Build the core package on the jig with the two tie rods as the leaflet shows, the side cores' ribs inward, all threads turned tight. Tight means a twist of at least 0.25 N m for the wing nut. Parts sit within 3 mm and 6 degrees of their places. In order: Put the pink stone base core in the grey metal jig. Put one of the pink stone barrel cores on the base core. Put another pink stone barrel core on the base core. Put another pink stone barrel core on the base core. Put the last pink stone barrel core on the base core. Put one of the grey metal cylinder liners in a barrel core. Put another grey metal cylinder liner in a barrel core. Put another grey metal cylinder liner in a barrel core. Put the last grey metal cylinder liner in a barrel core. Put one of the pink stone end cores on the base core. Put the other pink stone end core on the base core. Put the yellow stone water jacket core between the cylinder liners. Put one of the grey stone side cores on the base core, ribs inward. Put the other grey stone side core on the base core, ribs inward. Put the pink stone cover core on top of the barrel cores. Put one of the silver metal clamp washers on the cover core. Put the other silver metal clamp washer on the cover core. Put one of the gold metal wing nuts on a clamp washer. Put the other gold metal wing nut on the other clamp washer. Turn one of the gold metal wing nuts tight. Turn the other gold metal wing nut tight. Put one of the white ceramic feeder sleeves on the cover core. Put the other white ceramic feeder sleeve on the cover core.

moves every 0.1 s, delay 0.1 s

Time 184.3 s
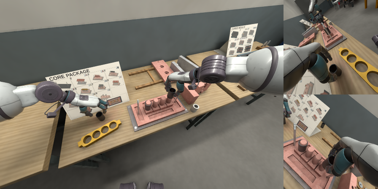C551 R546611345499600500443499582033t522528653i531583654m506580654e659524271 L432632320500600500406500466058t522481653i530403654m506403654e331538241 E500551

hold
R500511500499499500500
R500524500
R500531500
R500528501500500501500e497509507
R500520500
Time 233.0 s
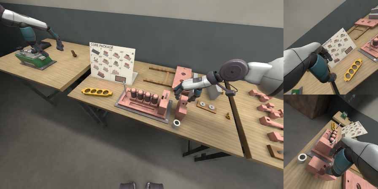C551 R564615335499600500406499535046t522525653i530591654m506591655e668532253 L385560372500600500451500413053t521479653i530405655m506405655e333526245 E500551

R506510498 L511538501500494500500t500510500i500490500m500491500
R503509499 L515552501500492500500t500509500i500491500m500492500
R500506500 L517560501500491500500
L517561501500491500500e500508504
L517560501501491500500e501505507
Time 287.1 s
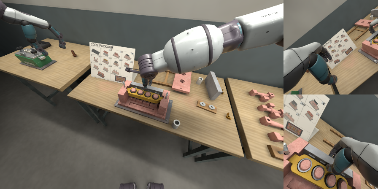C551 R508620363496600492530509595028t522535653i529583654m506583654e605514321 L386559374500600499450500413069t521487653i529397655m506397655e333524248 E500551

R500495500t500495500i500503500m500503500
R500488500i500501500e499491498
R502481500500501500500t500497500i500502500m499502500e503486495
R513475502501504500500i501503501m499503501e511483490
R529478503501509499500
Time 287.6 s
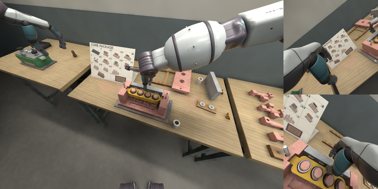C551 R509616363496600493530508595037t522529653i529587654m506587654e606511320 L386559374500600500450500413069t521487653i529397655m506397655e333524248 E500551

R546483508502514499500
R558496509502518499500e531501481
R563502510502519498500e531500480
R563501511503519498500t499499501e528501480
R563502511503520497500e529505480
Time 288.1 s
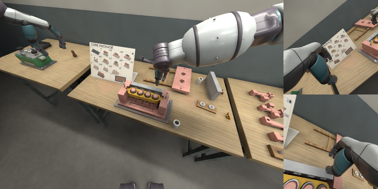C551 R532610367496600497554505584041t522528653i530589655m506589655e620508311 L386559374500600500450500413069t521487653i529397655m506397655e333524248 E500551

R564503510502520497500e525505481
R564503510502520497500e522504482
R563502511502520497500e524514482
R563503511501520497500e524522483
R564505510501520496500e521519484
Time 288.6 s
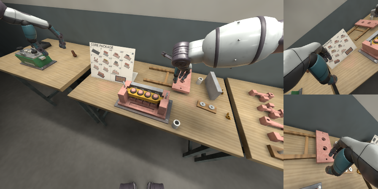C551 R566610374499600502580499560042t521527654i530589655m506589655e635512300 L386559374500600500450500413069t521487653i529397655m506397655e334524248 E500551

R563502511502520496500e515508486
R563504510501520496500e512505488
R562502511501519496500e510505490
R563503511501519496500e508506492
R563502512501520496500e506507495
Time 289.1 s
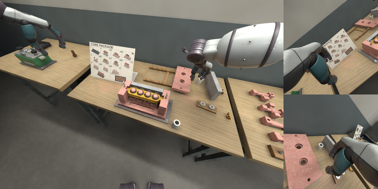C551 R600612379506600502596494527042t521527654i530589655m506589655e644518292 L386559374500600500450500413069t521487653i529397655m506397655e334524248 E500551

R563504511500520496500e503507498
R563502512500520496500e500504502
R561503511500519496500e497505504
R552503510500516497500
R540505508500512497500
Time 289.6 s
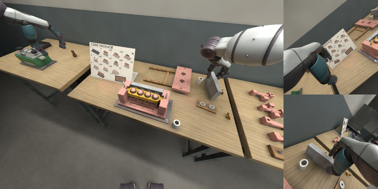C551 R633613385511599499599489491042t521527654i530589655m506589655e646521291 L386559374500600500450500413069t521487653i529397655m506397655e333524248 E500551

R522508505500507497500
R507510503
R500507501
hold
hold
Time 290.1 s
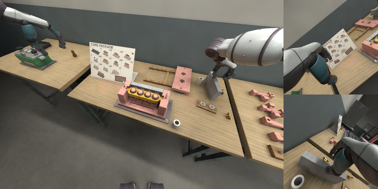C551 R644617387514599497597486480042t521527654i530589655m506589655e644524293 L386559374500600500450500413069t521487653i529397655m506397655e333524248 E500551

hold
R500501500
hold
R500501501
R500501501
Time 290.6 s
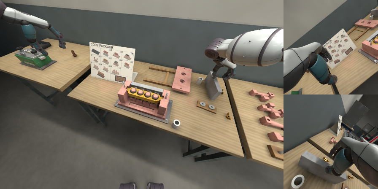C551 R644617387514599498597485480042t521527654i530589655m506589655e644525293 L386559374500600500450500413069t521487653i529397655m506397655e333524248 E500551

hold
hold
hold
R499506502500500501500
R498512503
R498519502e496506505
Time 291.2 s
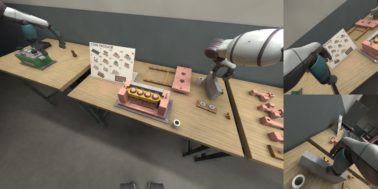C551 R644618388514599498597486480042t521527654i530589655m506589655e644525294 L386558374500600500450500413069t521487653i529397655m506397655e333524248 E500551

R499522502500499500500t500503500i500498500m500497500e495505506
R500519501t500507500i500494500m500494500
R500513500
R500506499t500506500i500494500m500494500
Rt500505500i500494500m500494500
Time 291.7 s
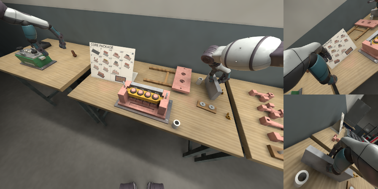C551 R644628388513599497597486481032t521532654i530585655m506584655e642529297 L386559374500600499450500413069t521487653i529397655m506397655e333524248 E500551

Rt500505500i500499500m500499500
Rt500506498i500496498m500497498
Rt501517495i500489497m500494497
Rt502526491i499482495m501490496
Rt503528490i499481494m501489496
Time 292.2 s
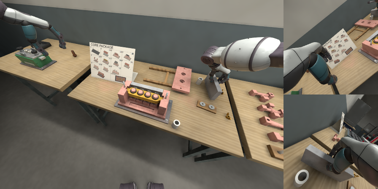C551 R644629388513599498597486481025t521536653i530581655m506582655e642529297 L386559374500600500450500413069t521487653i529397655m506397655e333524248 E500551

Rt503528490i499480494m501488496
hold
Rm500489496
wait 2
R500491500
R499480500
R493460498500499500500
R485445495500496500500e507474488
R471442490500493500500e508474487
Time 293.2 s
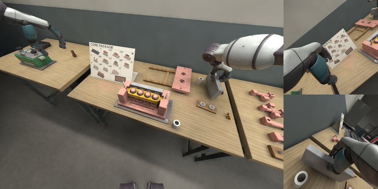C551 R643622387513599497597486482024t522536653i529580655m506581655e643526294 L386559374500600499450499413069t521487653i529397655m506397655e333524247 E500551

R460453486500490500500e506478487
R451467483500487500500e504484491
R446477482499485500500e501487495
R443479481499484500500e499486497
R443478480499484500500e497485499
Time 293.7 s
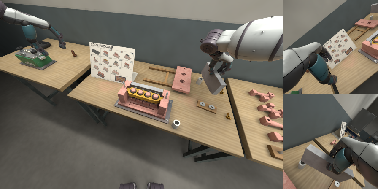C551 R622602381514599501599486501024t522536653i529580655m506580655e647516288 L386559374500600499450500413069t521487653i529397655m506397655e333524248 E500551

R443478479499485501500e495488502
R443478480499485501500e493487504
R443477481499484500500e490486507
R443478481499484500500e489485508
R442478481499484501500e486484510
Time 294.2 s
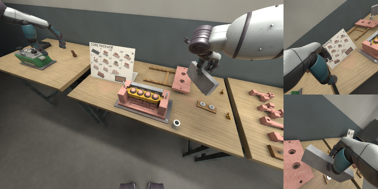C551 R593593370513599505595486529024t522536653i529580655m506580655e644510290 L386559374500600499450500413069t521487653i529397655m506397655e333524248 E500551

R442478481499484501500e483484512
R443477480500484500500e481483513
R443478479500485500500e479482514
R443477480500485501500e477481514
R443478481499484501500e474482515
